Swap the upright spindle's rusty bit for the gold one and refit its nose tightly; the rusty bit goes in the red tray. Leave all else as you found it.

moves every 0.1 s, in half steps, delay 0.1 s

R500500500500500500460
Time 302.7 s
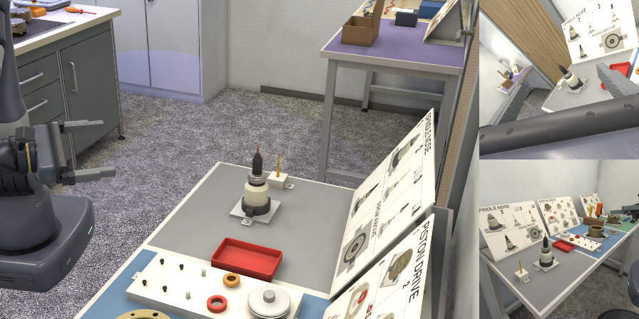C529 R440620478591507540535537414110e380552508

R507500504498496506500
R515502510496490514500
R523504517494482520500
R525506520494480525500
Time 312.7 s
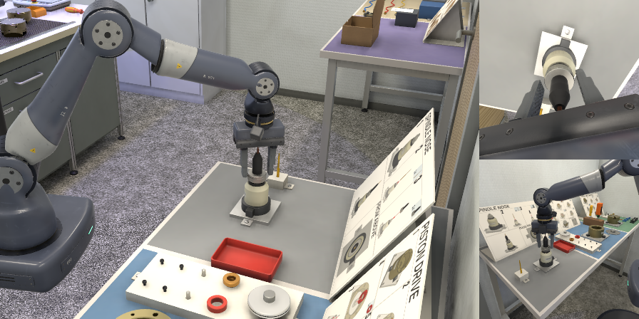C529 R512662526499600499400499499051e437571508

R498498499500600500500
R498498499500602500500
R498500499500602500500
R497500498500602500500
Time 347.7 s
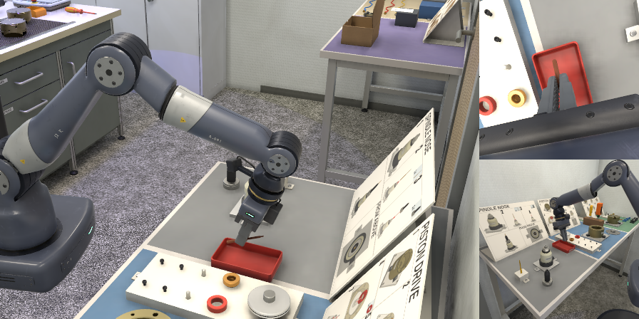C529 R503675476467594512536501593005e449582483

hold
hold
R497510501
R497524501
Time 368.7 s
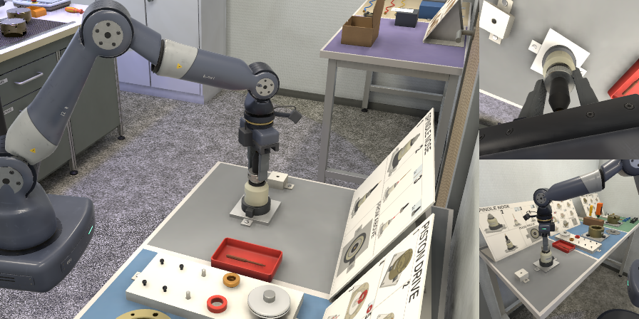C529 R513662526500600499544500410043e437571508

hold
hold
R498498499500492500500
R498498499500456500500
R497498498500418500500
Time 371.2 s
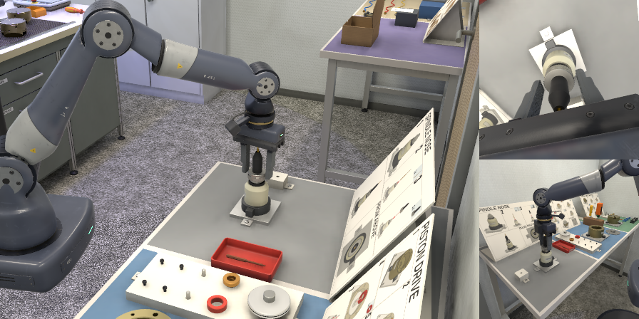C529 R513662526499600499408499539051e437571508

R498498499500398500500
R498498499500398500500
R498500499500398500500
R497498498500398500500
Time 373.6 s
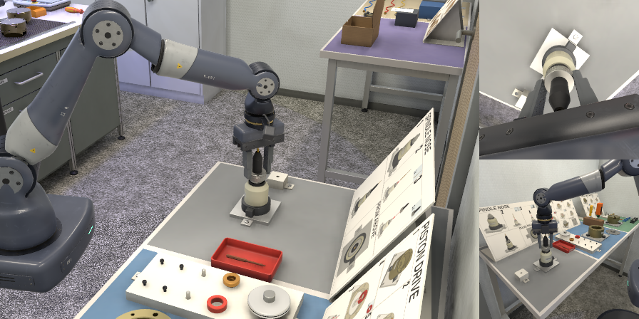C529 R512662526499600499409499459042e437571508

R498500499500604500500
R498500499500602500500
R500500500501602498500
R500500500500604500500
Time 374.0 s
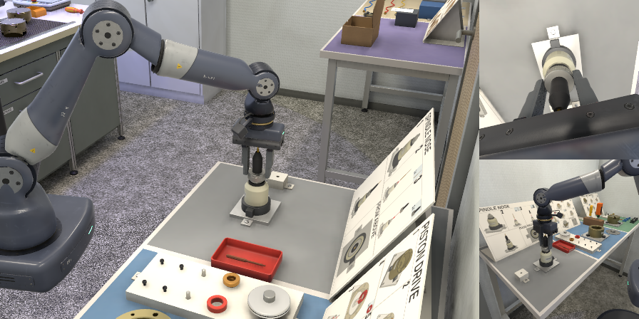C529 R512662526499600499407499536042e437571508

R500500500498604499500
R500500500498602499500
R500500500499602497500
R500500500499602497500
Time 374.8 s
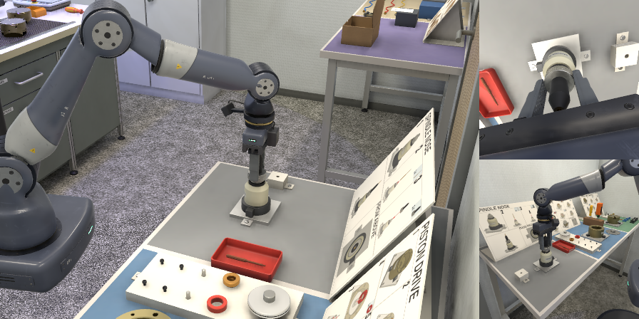C529 R512662526499600500535500594042e437571508

R501500498498604499500
R499500497497602501500
R499500497497602501500
R499500497497602501500
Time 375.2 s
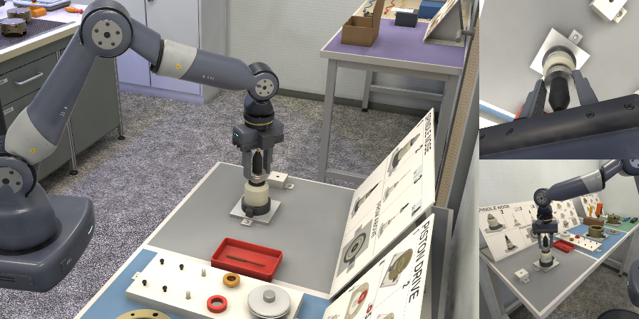C529 R512662526500600500591500541042e437571508

R499500497499604502500
R499500497500604500500
R499500497500602500500
R499500497500596500500
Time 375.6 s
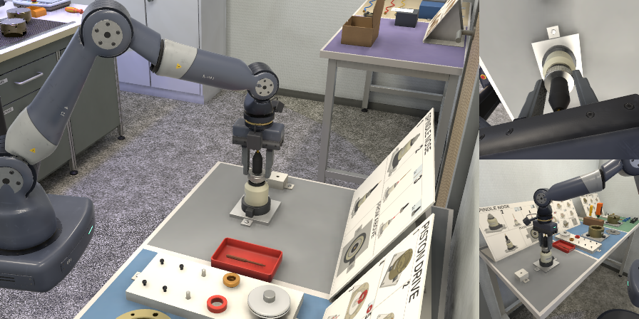C529 R513662526500600500589500455042e437571508

R498500496500558500500
R498500496500522500500
hold
hold
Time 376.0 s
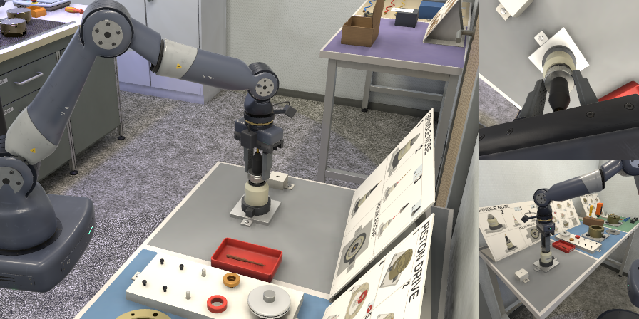C529 R513662526500600500574500433042e437571508

R497498498500498500510
R497498498500498500509
R498498499500500500500
hold
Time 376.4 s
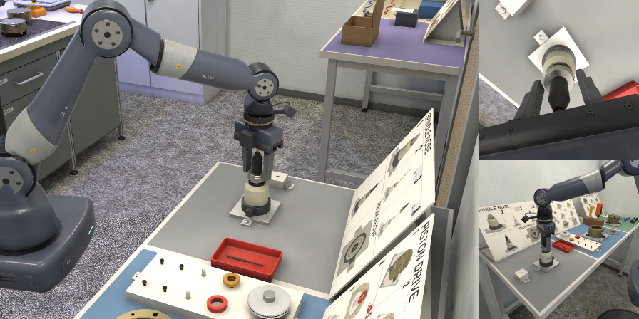C529 R512662526500600499574500433051e437571508

R498498499500492500500
R498498499500456500500
R498498499500418500500
R498498499500400500500
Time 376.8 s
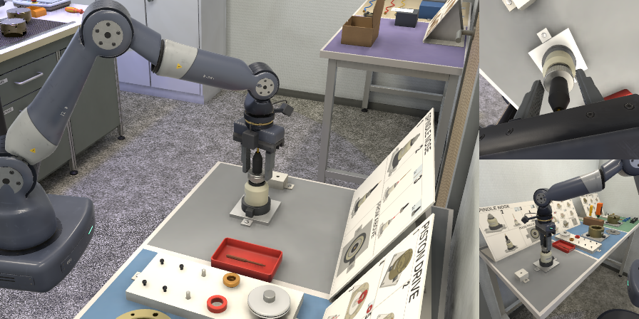C529 R513662526500600499588500452051e437571508

R497498498500398500500
R497498498502396501500
R498498499502398501500
R499500497500398500500
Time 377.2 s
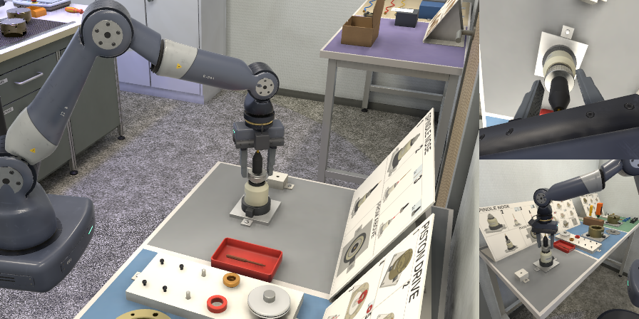C529 R512662526499600500596501528051e437571508

R498500499500396500500
R498498499500396500500
R498498499500400500500
R497498498500398500500
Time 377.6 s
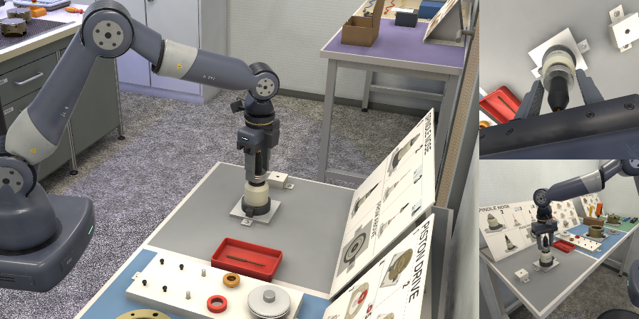C529 R513662526499600499548501588051e437571508

R497498498502396501500
R498498499502398501500
R499498497500398500500
R498498499500398500500
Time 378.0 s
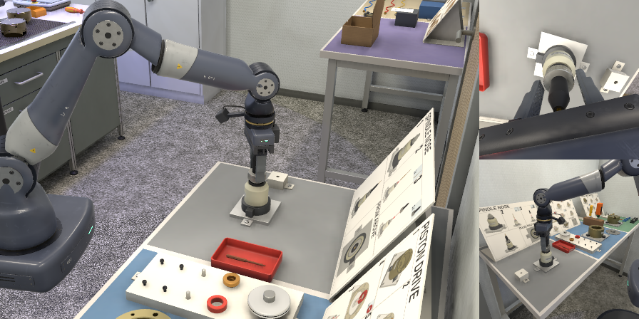C529 R512662526499600500472500596051e437571508

R498498499500396500500
R498498499500400500500
R497498498500398500500
R497498498500398500500
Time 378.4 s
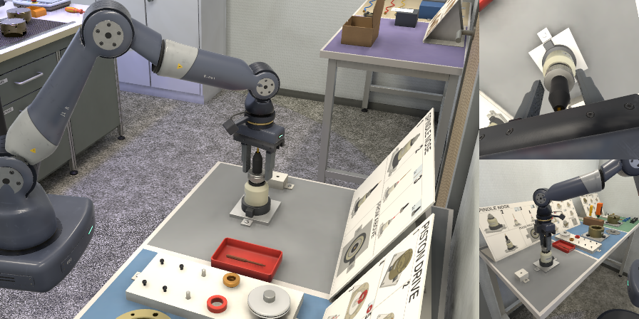C529 R512662526499600499408500539051e437571508

R498498499500398500500
R498498499502398501500
R498498499502398501500
R498498499501398498500
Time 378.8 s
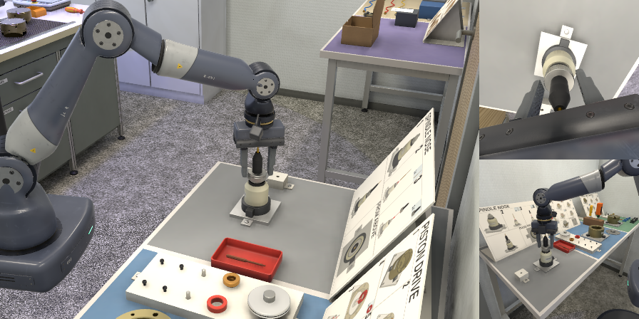C529 R512662526499600499404499471051e437571508

R497498498501400498500
R497498498500398500500
R499498497500404500500
R498498499500442500500
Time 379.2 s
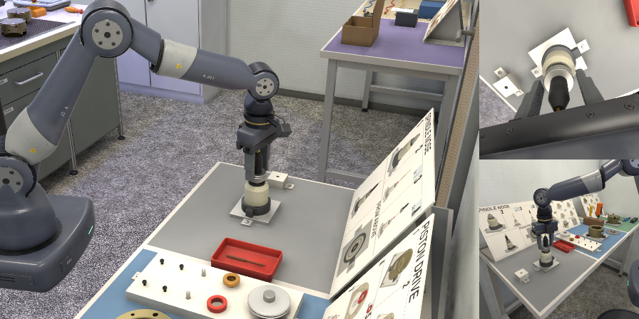C529 R512662526499600499459499409051e437571508

R498498499500480500500
hold
R498498499500500500480
hold
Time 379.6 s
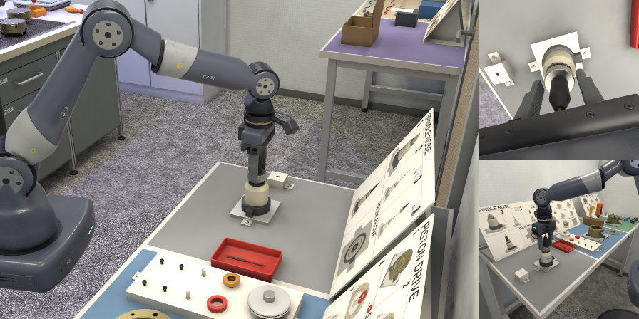C529 R512662526499600499467499405051e437571508

hold
hold
R498500499501508498500
R498500499501544498500
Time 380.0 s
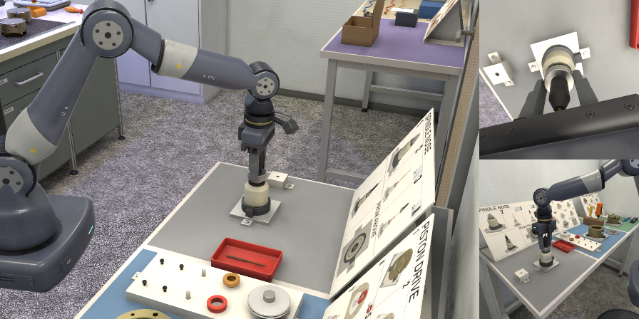C529 R512662526499600499467499406042e437571508

R498500499500582500500
R498500499500600500500
R498500499501602498500
R498500499501600498500
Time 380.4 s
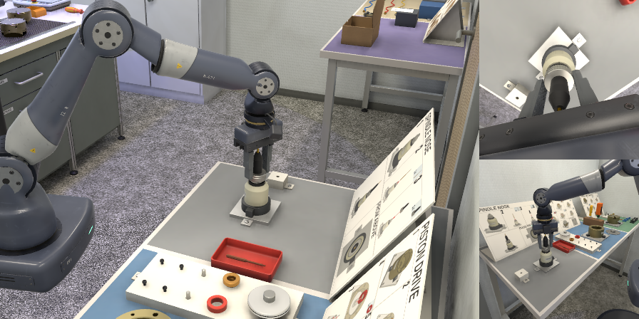C529 R512662526499600499418499442042e437571508

R498500499500602500500
R498500499500604500500
R498500499500602500500
R498500499498604499500
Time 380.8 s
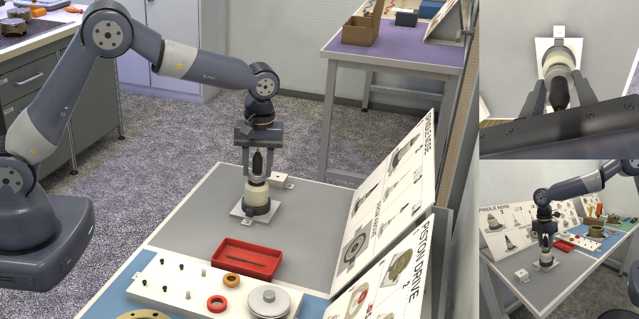C529 R512662526499600500403499526042e437571508

R498500499498604499500
R498500499499602497500
R498500499499602497500
R498500499498604499500
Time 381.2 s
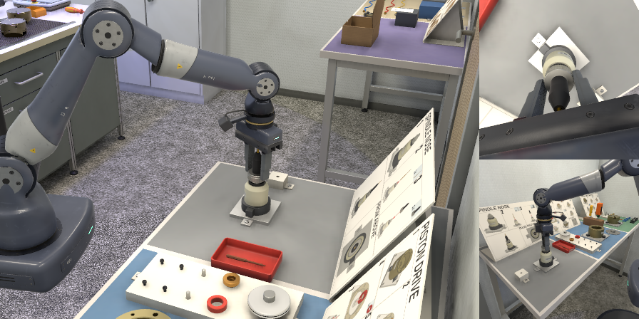C529 R512662526499600500441500581042e437571508

R498500499498604499500
R498500499498602499500
R498500499498602499500
R498500499498604499500
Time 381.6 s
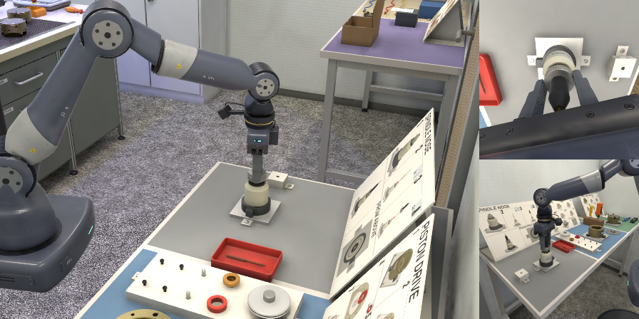C529 R512662526499600500517500599042e437571508

R498500499498602499500
R498500499499602502500
R498500499499604502500
R498500499499602502500
